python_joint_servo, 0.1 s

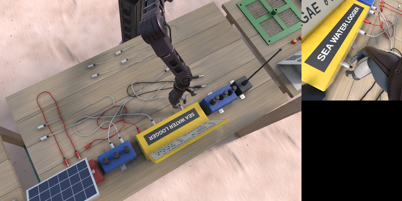R joints -36 126 -12 104 -97 38 -11, 419 -476 64, 50 15 -85, -47 -78 -41, 14, tips 11 21 104, 13 60 105, 5 37 57, -9 36 50, -18 34 45. Torso joints 635. Base. Camera 416 -901 1231, -11 30 -95, 86 50 6
arm.servo_j([-0.625, 2.199, -0.203, 1.817, -1.695, 0.668, -0.198])
arm.gripper.move(0.014)
arm.move_thumb(0.011, 0.021, 0.104)
arm.move_index(0.013, 0.060, 0.105)
arm.move_middle(0.005, 0.037, 0.057)
arm.move_ring(-0.009, 0.036, 0.050)
arm.move_little(-0.018, 0.034, 0.045)
torso.move(0.635)
base.move(0.000, 0.000, 0.000)

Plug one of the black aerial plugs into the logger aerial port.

arm.servo_j([-0.501, 2.258, -0.273, 1.975, -1.790, 0.701, -0.148])
arm.gripper.move(0.015)
arm.move_thumb(0.012, 0.020, 0.104)
arm.move_index(0.013, 0.058, 0.106)
arm.move_middle(0.005, 0.037, 0.061)
arm.move_ring(-0.009, 0.034, 0.054)
arm.move_little(-0.018, 0.034, 0.048)
